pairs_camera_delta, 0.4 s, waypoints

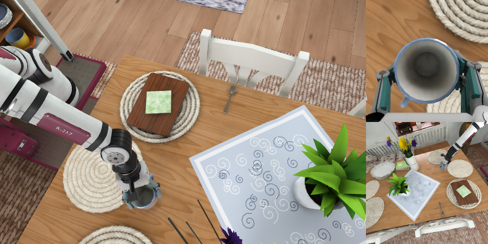R -121 236 752, 17 71 68, -97 25 -3, 77. Camera 1639, -7 -40 -91

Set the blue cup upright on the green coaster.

position x=+3 y=-91 z=+2 rotation rx=-0.4 ry=-2.1 rz=-3.7 grip=-10
